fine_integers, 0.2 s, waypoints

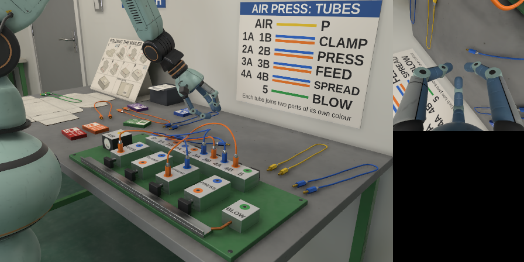R 501 -251 107, 34 -55 -76, 20 84 -51, 27, tips 0 -22 147, 19 11 147, -18 11 147. Base. Camera -382 -778 406, 78 52 -34, 55 -83 0
50115,-25147,10730,1312,26295,-7935,2699,0,-2163,14661,1877,1068,14677,-1832,1078,14670,0,0,0

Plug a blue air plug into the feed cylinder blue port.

50115,-25147,8230,-2167,26727,-9624,2768,0,-2170,14660,1944,1060,14677,-1880,1088,14705,-12,-12,-3
